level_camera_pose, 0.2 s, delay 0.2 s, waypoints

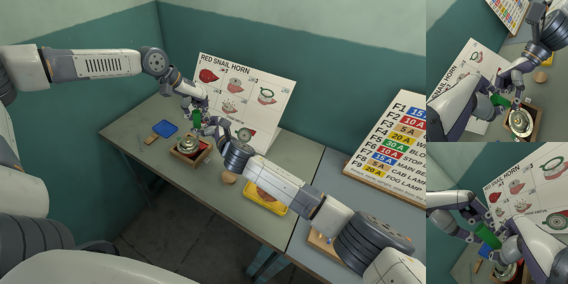R -52 481 512, -85 31 42, 44 0 90, 23, tips 15 21 124, 15 73 126, 7 43 74, -10 40 66, -22 39 60. L -55 438 512, -1 100 0, -96 -1 -29, 11, tips 15 -28 124, 15 -64 125, 7 -45 63, -10 -42 56, -22 -41 51. Base. Head 24 48. Camera 645, 0 74 67, 100 0 0
R487620378415531542544500590023t500500500i500500500m500500500r500500500l500500500 L486610378499600500404499471011t500500500i500500500m500500500r500500500l500500500 B500500500 E500500

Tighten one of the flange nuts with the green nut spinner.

R487620378415531542545500590022m500500499r500500499l500501499 L486610378500600500410500543000t501487496i502512496l501501501 E499500
